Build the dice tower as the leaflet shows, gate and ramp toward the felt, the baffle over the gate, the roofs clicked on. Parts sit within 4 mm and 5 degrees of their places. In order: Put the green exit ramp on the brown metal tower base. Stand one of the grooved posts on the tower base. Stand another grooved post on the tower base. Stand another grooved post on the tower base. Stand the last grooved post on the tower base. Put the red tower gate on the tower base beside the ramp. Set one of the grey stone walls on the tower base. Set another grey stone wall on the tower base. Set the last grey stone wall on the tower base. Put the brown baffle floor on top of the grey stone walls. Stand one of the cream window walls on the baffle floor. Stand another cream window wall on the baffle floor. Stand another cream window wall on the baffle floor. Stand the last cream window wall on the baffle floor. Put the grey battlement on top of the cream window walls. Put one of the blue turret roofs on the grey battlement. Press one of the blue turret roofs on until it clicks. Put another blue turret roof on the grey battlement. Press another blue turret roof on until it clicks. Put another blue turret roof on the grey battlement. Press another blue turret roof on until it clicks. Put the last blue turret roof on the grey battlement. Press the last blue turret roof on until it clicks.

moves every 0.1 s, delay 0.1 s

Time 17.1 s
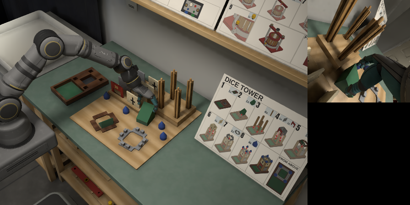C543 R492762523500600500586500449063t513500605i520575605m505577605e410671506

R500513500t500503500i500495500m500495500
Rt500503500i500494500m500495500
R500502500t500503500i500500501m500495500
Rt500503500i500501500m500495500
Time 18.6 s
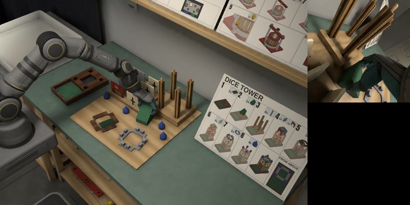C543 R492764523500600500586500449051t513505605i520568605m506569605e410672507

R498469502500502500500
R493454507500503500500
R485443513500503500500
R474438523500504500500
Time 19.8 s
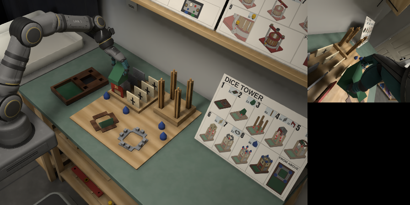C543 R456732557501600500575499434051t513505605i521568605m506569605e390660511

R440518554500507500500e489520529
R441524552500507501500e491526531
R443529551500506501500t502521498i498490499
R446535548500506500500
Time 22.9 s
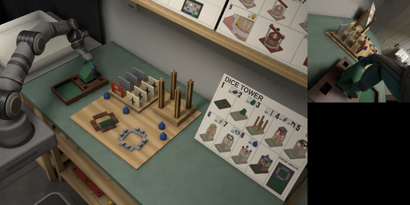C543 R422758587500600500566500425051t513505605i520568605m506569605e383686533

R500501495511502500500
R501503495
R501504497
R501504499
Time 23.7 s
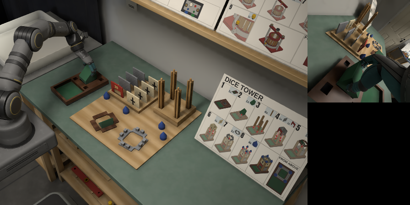C543 R422760586500600510565507424051t513505605i520568605m506569605e383679530

R501501499498500500500
R501503500497500500500
R501505501495500500500
R501506502494500500500
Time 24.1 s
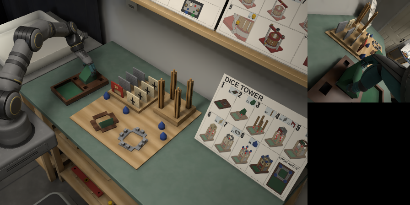C543 R422760586500600507565505424051t513505605i520568605m506568605e383681531

R501507503494500501500
R501507503494500501500
R501507503495500501500
R501507502
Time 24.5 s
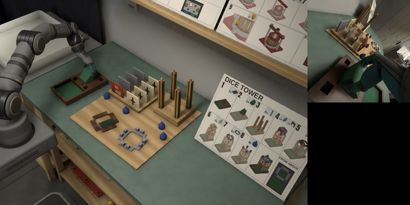C543 R422763587499600501564501424051t513505605i520568605m506568605e383688534

R501507501
R501506500
R501504499
hold
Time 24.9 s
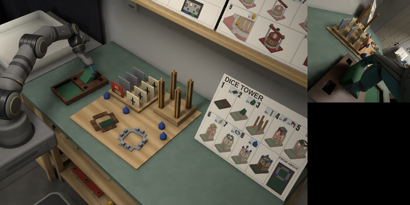C543 R422765587499600499565500424051t513505605i520568605m506568605e383691535

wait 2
R500501499t500511499i500495499m500495499
R500502499t501500500i500499500m500499500
R500501500t500499500i500501500m500501500
R500498500t500499500i500502500m500502500
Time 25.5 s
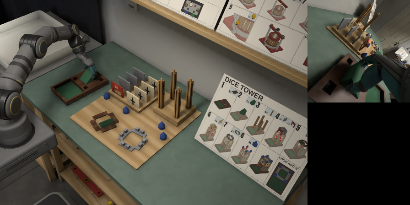C543 R422765587499600499564500424053t513503604i521568605m506569605e383691535

R501490500t500499500i500502500m500502500
R501481499t500498500i500503500m500503500
R501473499t500492500i500511500m500510500
R501470499t499494500
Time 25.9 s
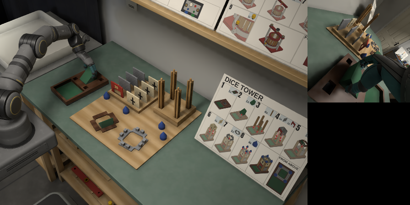C543 R422762587499600499565500424058t513501605i521572605m506572605e383689534

R500477499t499497500
Rt500502500i499502500
R500495499t500502500m499501500
hold
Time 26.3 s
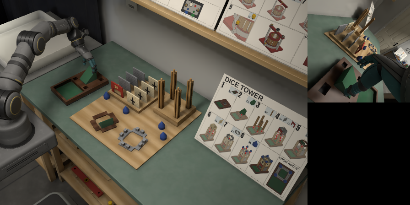C543 R422756587499600499565500424070t513498605i520581606m506580605e383686533

hold
hold
R508492495500497500500t500505500i500495500m500495500
R516483490500493500500t500511500i500490500m500489500
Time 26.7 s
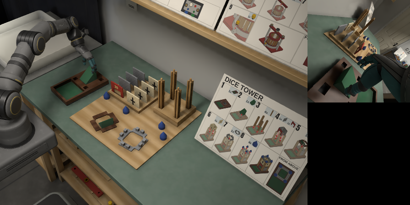C543 R422755587499600499565500424068t513499605i520580606m505580606e383686533

R529470482500486500500t500511500i500489500m500488500
R538462475500480500500t500511500i500489500m500488500
R547456469500473500500t500509500i500496500m500495500
R553454465500468500500t500503500i500496500m500496500e510447454
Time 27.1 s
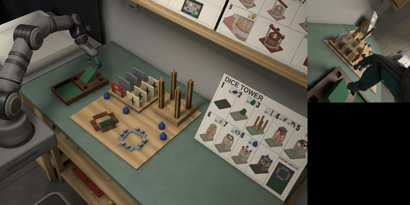C543 R433745581499600499578500438042t513512605i520567606m505566606e384672526

R557455463500465499500t500503500i500497500
R558458462500463499500m500497499
R558463462500462499500t500509498i500494499m500494498
R558466462500461500500t500502500i500498500m500499500
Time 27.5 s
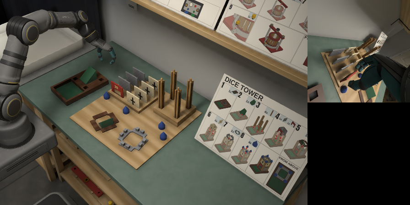C543 R453730567500600499598500478031t513518604i520562605m505561604e387658510

R559470462501461500500t500499500i501500500
R560474462501461500500i500502500m500503501
R562477461501461500500
R564481459500461499500
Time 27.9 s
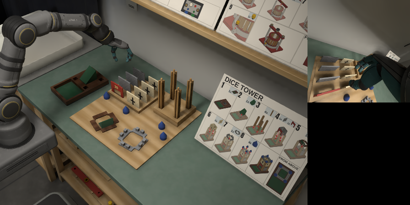C543 R470723557500600500599500516036t513515604i520563605m505563605e392653497

R567485457500462499500
R568491457501463499500
R567496458501466500500
R563502461501470500500
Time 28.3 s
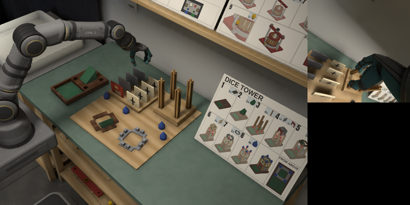C543 R494719542500600499582500558036t513515604i520564605m505564605e405657486

R553507466501476500500
R542511472501482500500
R527513481501489500500
R515514490501494500500
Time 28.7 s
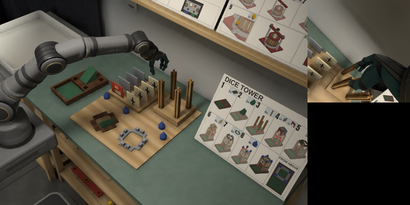C543 R506721533500600500569500572036t513515604i520564605m505564605e419669480

R506510496
R502506499
hold
hold
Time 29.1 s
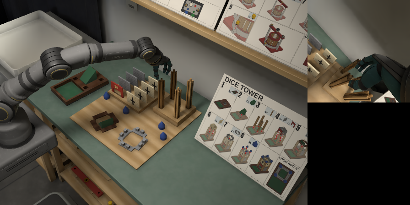C543 R508724532500600500568500573036t513515604i520564605m505564605e420671480

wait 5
R500500501
hold
hold
hold
R499509501500499500500t500503500i500498500m500497500
R498519501i500499500m500499500
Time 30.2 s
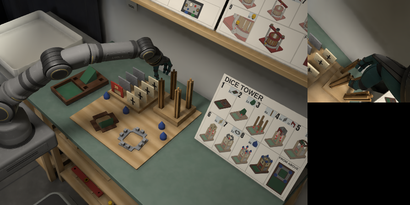C543 R508725533500600500568500573035t513515604i520563605m505563605e421671480

R498531501t500508499i500497500m500496499
R499536500t500503500i500497500m500497500
R500533500t500505499m500497499
R500526500t500499500m500499500
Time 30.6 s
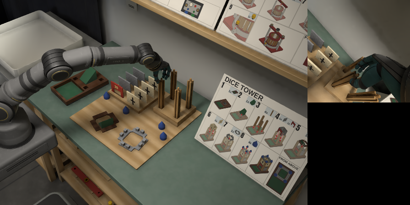C543 R507735533500600500567500574027t513521604i520560605m505560605e422673479

hold
R500507500
hold
hold
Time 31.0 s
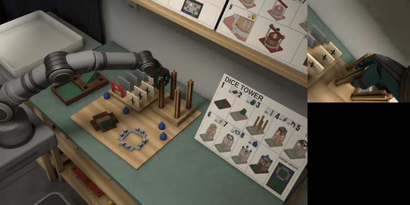C543 R507739533500600500567500574027t513520604i520560605m505559605e423674479

hold
hold
Rt500506501i499496501m498496501
Rt500508500i499493498m498492497
Rt500508500i499492498m499492497
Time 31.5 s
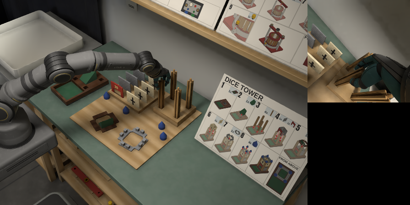C543 R507739533500600500567500574020t513524605i519556605m503556605e423674479

Rt501510499i499492498m500492497
Rt501511498i499493498m500493498
Rt501513497i499492497m500493497
Rt500513497m501493497
Rt499514497
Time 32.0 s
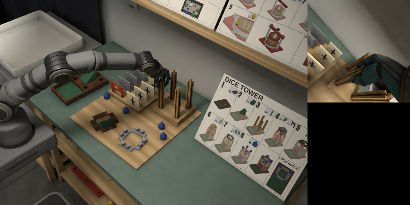C543 R507739533500600500567500574013t512526605i518552604m503551603e423674479

Ri500494498
Rt499514496m500494497
hold
hold
